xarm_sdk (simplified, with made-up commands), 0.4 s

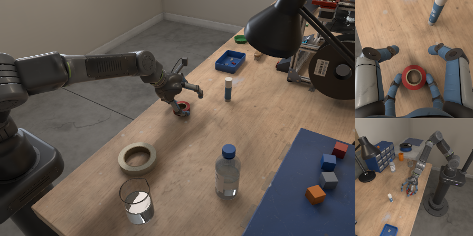R 511 -354 39, 57 -22 -79, -78 -45 -43, 88, tips 0 -52 147, 51 0 147, 1 52 147, -52 0 147. Camera -137 -829 632, 59 48 -64, 58 -81 -8
arm.set_servo_cartesian([510.7, -354.4, 39.3, -151.1, -25.7, -73.2])
arm.set_gripper_position(500)
arm.move_thumb(0.0, -52.3, 146.7)
arm.move_index(51.2, 0.0, 146.5)
arm.move_middle(0.5, 52.0, 146.6)
arm.move_ring(-52.0, -0.4, 146.6)

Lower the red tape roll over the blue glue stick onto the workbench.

arm.set_servo_cartesian([510.5, -354.5, 39.2, -151.1, -25.8, -73.2])
arm.set_gripper_position(443)
arm.move_thumb(0.0, -48.3, 146.7)
arm.move_index(45.5, 0.0, 146.5)
arm.move_middle(-0.3, 45.6, 146.6)
arm.move_ring(-45.7, 0.3, 146.6)
